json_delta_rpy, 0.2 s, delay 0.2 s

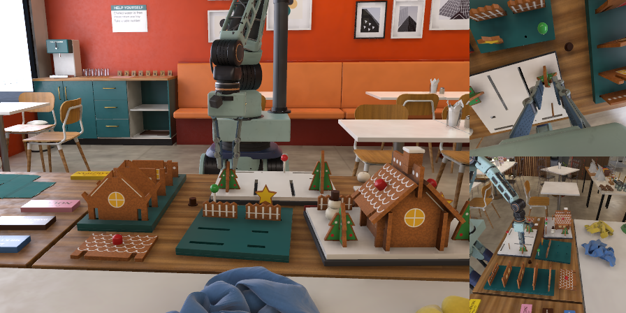R 447 -29 104, 0 -1 -100, -2 -100 1, 25. Base. Camera 1530 52 382, -97 -5 -24, -5 100 -1

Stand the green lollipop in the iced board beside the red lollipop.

{"arm": {"position": {"x": 31.3, "y": -9.2, "z": 4.4}, "rotation": {"roll": 0.2, "pitch": 0.0, "yaw": -3.3}, "grip": 0.28}}
